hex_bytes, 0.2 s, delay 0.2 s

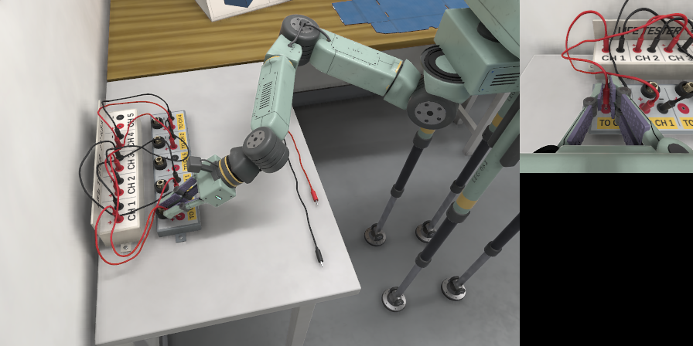R -190 707 457, -81 56 -17, -20 0 98, 10. Base. Camera 772, 0 79 61, 100 0 0

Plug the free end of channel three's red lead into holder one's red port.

7E67FA7E8800800800F05800800800
